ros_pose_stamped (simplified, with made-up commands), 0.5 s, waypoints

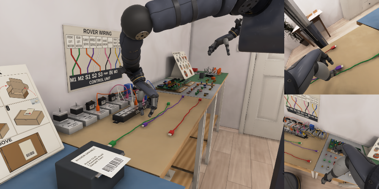R 466 -276 289, -13 31 -94, 92 39 0, 96, tips 15 -12 123, 21 106 124, 4 106 125, -13 107 122, -28 104 102. L 322 385 52, -8 15 -99, 88 47 1, 9, tips 15 -30 124, 15 -64 126, 6 -43 74, -10 -41 66, -22 -39 60. Base. Camera -299 826 335, 80 -54 -25, -55 -83 2
right_pose: {position: {x: 0.4659, y: -0.2755, z: 0.2892}, orientation: {x: -0.543, y: -0.822, z: -0.096, w: 0.144}}
right_gripper: {position: 0.0960}
right_thumb: {thumb_x: 0.0150, thumb_y: -0.0121, thumb_z: 0.1231}
right_index: {index_x: 0.0211, index_y: 0.1057, index_z: 0.1242}
right_middle: {middle_x: 0.0040, middle_y: 0.1063, middle_z: 0.1253}
right_ring: {ring_x: -0.0125, ring_y: 0.1067, ring_z: 0.1216}
right_little: {little_x: -0.0281, little_y: 0.1044, little_z: 0.1022}
left_pose: {position: {x: 0.3218, y: 0.3847, z: 0.0521}, orientation: {x: -0.512, y: -0.855, z: -0.046, w: 0.072}}
left_gripper: {position: 0.0092}
left_thumb: {thumb_x: 0.0149, thumb_y: -0.0296, thumb_z: 0.1241}
left_index: {index_x: 0.0155, index_y: -0.0644, index_z: 0.1256}
left_middle: {middle_x: 0.0063, middle_y: -0.0432, middle_z: 0.0742}
left_ring: {ring_x: -0.0099, ring_y: -0.0406, ring_z: 0.0659}
left_little: {little_x: -0.0216, little_y: -0.0388, little_z: 0.0597}
base: {forward: 0.0000, left: 0.0000, turn_left: 0.000}

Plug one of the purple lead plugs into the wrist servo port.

right_pose: {position: {x: 0.4658, y: -0.2756, z: 0.2893}, orientation: {x: -0.543, y: -0.822, z: -0.096, w: 0.144}}
right_ring: {ring_x: -0.0126, ring_y: 0.1067, ring_z: 0.1216}
left_pose: {position: {x: 0.3188, y: 0.3860, z: 0.0335}, orientation: {x: -0.510, y: -0.803, z: -0.167, w: 0.258}}
left_gripper: {position: 0.0150}
left_thumb: {thumb_x: 0.0149, thumb_y: -0.0256, thumb_z: 0.1241}
left_index: {index_x: 0.0145, index_y: -0.0684, index_z: 0.1256}
left_middle: {middle_x: 0.0063, middle_y: -0.0432, middle_z: 0.0743}
left_ring: {ring_x: -0.0099, ring_y: -0.0406, ring_z: 0.0660}
left_little: {little_x: -0.0214, little_y: -0.0388, little_z: 0.0597}
base: {forward: 0.0000, left: 0.0001, turn_left: 0.000}
